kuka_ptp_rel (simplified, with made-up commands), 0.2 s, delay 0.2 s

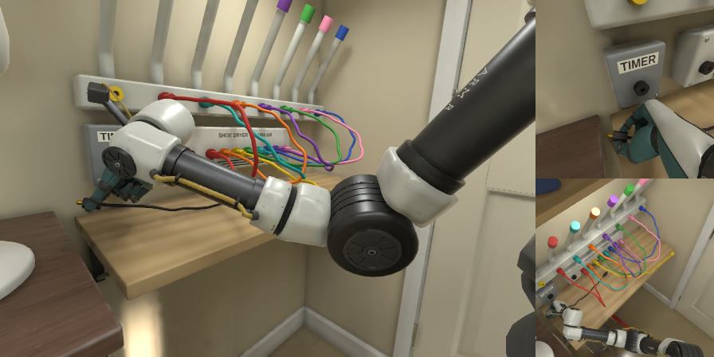R joints 29 21 88 -6 -65 91, 634 -428 833, 65 21 -73, 26 -97 -5, 6, tips 14 31 125, 16 59 125, 7 45 63, -10 43 56, -22 42 51. Torso joints 255. Base. Camera 290 5 979, 6 -98 -20, -100 -7 3

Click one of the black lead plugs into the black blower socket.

PTP_REL {A1 -0.85, A2 0.09, A3 3.40, A4 0.08, A5 -2.61, A6 0.02}
GRIP(0.0)
